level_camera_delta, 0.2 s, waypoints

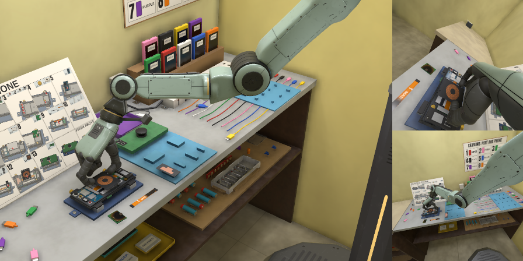R -254 833 1093, 0 100 -1, -67 0 -75, 29, tips 22 23 130, 22 89 131, 8 53 77, -14 51 68. Camera 874, 1 52 85, 100 -1 0

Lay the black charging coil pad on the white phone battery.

R500506500501501500485t500507498i501494498m500500500r500500500
